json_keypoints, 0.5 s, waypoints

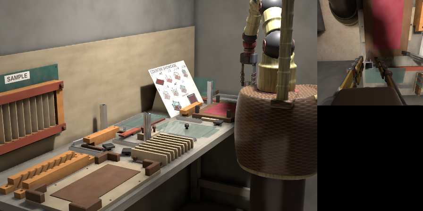R 319 -673 1016, 0 0 -100, 100 -9 0, 45. Base. Camera -314 1939 1556, 41 -88 -25, -91 -42 -1
{"arm": {"points": [318.9, -673.3, 1136.5, 286.6, -669.7, 1016.5, 351.6, -675.8, 1016.5]}, "base": [0.0, 0.0, 0.000]}

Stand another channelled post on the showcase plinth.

{"arm": {"points": [322.3, -673.4, 1185.6, 291.0, -668.8, 1065.3, 355.8, -676.0, 1065.8]}}
